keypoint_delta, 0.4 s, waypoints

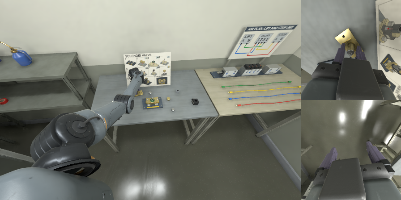R 341 637 -423, 0 100 0, 41 0 -91, 94. L -123 763 701, 0 100 0, 40 0 92, 36. Base. Head 66 52. Camera 799, 0 78 62, 100 0 0

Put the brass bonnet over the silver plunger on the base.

R500500500 L500509500487499467515499533 B500500500
